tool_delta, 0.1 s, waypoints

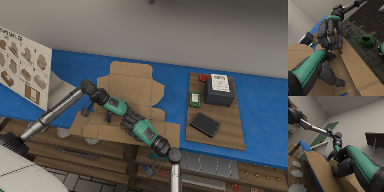R -72 653 412, -66 52 54, -41 -85 32, 20, tips 18 34 122, 21 69 125, 4 69 125, -12 69 122, -27 72 109. L -108 697 469, 1 100 1, -99 1 15, 86, tips 15 3 125, 21 -100 126, 4 -96 125, -13 -100 122, -28 -100 105. Base. Camera 1513, 0 74 67, 100 0 0

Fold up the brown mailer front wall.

R498496503502500500521t495479503i500500500m500500500l500500500 L500504517500502499502t500499500i500500500m500497501r500500500 B500500500
